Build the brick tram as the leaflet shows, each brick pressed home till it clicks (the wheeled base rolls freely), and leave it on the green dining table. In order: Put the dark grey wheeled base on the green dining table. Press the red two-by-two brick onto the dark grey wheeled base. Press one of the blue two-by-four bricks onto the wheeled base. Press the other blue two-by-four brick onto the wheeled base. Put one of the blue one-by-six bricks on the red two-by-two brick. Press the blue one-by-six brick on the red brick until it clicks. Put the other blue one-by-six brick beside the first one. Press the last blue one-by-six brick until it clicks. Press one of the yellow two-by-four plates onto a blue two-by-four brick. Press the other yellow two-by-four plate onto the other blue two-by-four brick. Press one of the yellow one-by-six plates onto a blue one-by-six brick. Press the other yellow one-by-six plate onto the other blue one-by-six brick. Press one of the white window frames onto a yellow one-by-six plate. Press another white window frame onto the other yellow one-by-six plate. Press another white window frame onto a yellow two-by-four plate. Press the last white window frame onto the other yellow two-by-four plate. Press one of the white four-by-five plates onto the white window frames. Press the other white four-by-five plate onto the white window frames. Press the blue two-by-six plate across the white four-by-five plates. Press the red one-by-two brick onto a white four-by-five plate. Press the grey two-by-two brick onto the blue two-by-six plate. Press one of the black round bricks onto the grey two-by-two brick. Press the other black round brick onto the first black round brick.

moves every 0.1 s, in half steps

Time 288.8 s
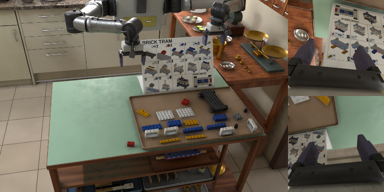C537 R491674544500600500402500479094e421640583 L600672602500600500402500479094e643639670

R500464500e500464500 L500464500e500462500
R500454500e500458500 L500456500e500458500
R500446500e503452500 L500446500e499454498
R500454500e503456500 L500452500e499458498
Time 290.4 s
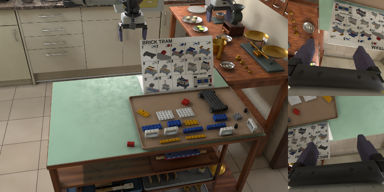C537 R491641543500600500402500479094e421608583 L600639601500600500402500479094e643607670

R500466500e500464500 L500466500e500464500
R500464500e500464500 L500466500e500466500
R500466500e500466500 L500466500e500466500
R500470500e499468498 L500470500e500468500
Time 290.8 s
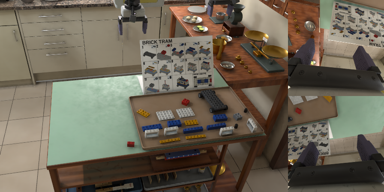C537 R491633543500600500402500479094e421600583 L600632601500600500402500479094e643600670

R500478500e499470498 L500478500e501468502
R500488500 L500488500
hold
hold
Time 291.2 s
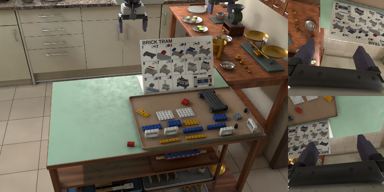C537 R491631544500600500402500479094e421597583 L600630601500600500402500479094e643596670

L500498500
hold
hold
B502500495
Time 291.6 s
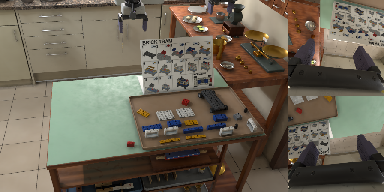C537 R491631544500600500402500479094e421597583 L600630601500600500402500479094e643596670

B508500485
B515500473
B522501460
B527501449
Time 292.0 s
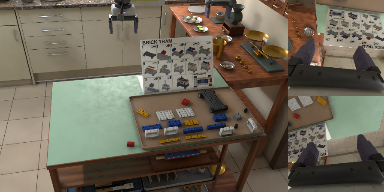C537 R479631538500600500401500488094e414597583 L592630585500600500401500489094e642596654

B533502440
B537504433
B540507427
B542509423
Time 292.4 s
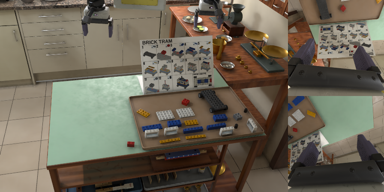C537 R452631528500600500400500509094e398597586 L573630552500600500400500509094e635596611

B542512422
B541514422
B538515425
B535516430
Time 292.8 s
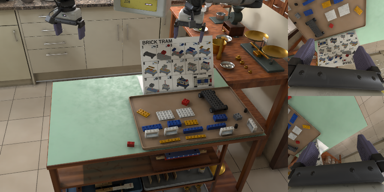C537 R424631525500600500405500531094e384597594 L547630521500600500405500531094e620596564

B530517437
B525516445
B520513455
B514510466
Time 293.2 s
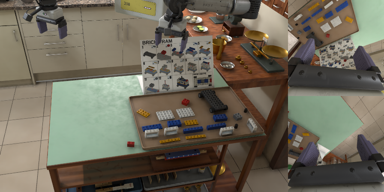C537 R408631527500600500411500545094e378597602 L528630504500600500411500545094e606596533

B508507479
hold
hold
hold
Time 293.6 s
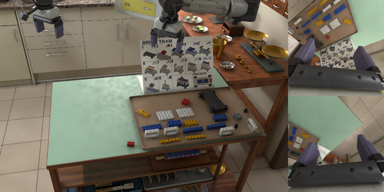C537 R405631528500600500412500547094e377597604 L526630502500600500412500547094e602596527

hold
hold
hold
L500502500
L502508499500498500500
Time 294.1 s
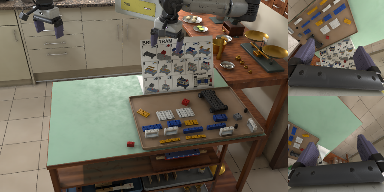C537 R405631528500600500412500547094e377596604 L526630502500600500412500547094e603596527

L503518498501496502500
L504528495501494502500
L505536494502490503500
L506544495501488504500e512530503
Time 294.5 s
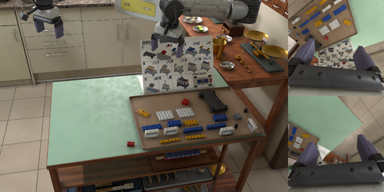C537 R405631528500600500412500547094e377596604 L526635501499600501410498543094e604598527

L511554494501488504500
L514564495501486504500
L516570495502484503500
L519574498502482503500e521540512
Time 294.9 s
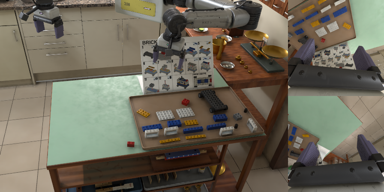C537 R405631528500600500412500547094e377596604 L529648500496600502406495534094e607605529

L524580499501480504500e526546515
L530586503501478504500e527542522
L535590506501476504500e532534526
L538592511500476503500e532536529
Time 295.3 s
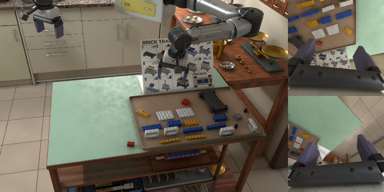C537 R405631528500600500412500547094e377597604 L535666501492600502402492518094e613613533

L545592516501476502500e534532532
L551590522500476500500e536522535
L556588525500478500500e535518536
L558586531499478498500e538520541
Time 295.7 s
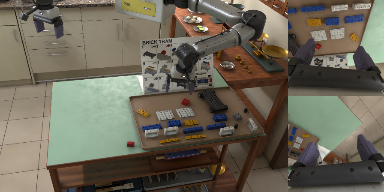C537 R405631528500600500412500547094e377597604 L546686505492600501400492501094e620619540

L562582536499478498500
L566576541499480498500
L570570543498480497500
L571564545498482497500
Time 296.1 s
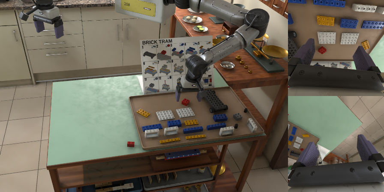C537 R405631528500600500412500547094e377597604 L560703513493600498401493485094e627620548

L570556550498486497500
L570548553498488497500
L567540553499488496500
L564534552499490496500
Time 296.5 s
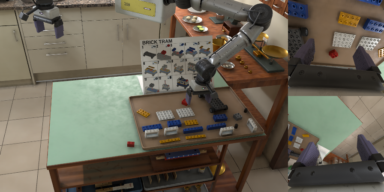C537 R406631528500600500412500547094e377597604 L574713524496600496403495475094e633617556

Re501500502 L561528552500492497500e515472524
Re502500499 L558522551500494497500e510468517
L554516549500494497500e505468514
L549512548500496497500e507468512
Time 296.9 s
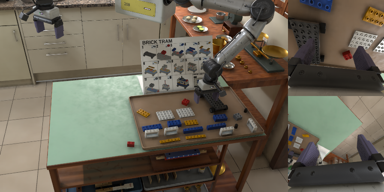C537 R405631528500600500412500547094e377597604 L586718534498600496404497471094e635611560

L545506544503498498500e503466508
L538506541e501474504
L535502536503498498500e500476503
L528500534e500478503
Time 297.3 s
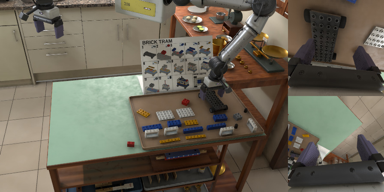C537 R405631528500600500412500547094e377596604 L595719543500600498405499469094e636604561

L523500528503500500500e497482500
L520500523503500500500e497486500
L516498518e497490500
L511498514502500499500e499488498
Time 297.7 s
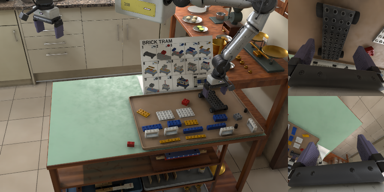C537 R405631528500600500412500547094e377597604 L599719548500600499405500469094e636601561

L506500508
hold
L500500500
hold
hold
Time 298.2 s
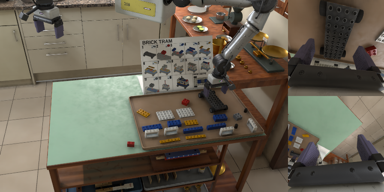C537 R405631528500600500412500547094e377596604 L600719549500600500405500469094e635600561

L498514501501500502486
L498528501
L500538503
L501538502
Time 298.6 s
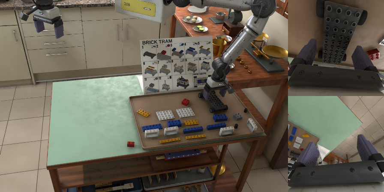C537 R405631528500600500412500547094e377596604 L600725550499600500405499469083e635605560

L501534502
L500528500
L500520500
L500512500
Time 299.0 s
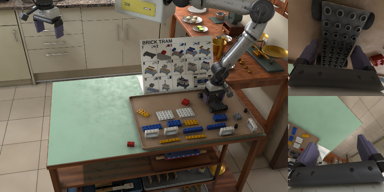C537 R405631528500600500412500547094e377596604 L600731550499600500405499469080e635611559

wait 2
L500500500
hold
L500500500500500500460
L500500500500500500460
L500500500500500500460
hold
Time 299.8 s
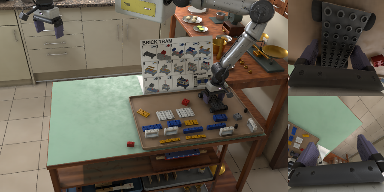C537 R405631528500600500412500547094e377596604 L600731550500600500405500469074e635611559

L500500500500500500460
L500500500500500500460
L500500500500500500490
L500500500500500500490
L500498500500500500490
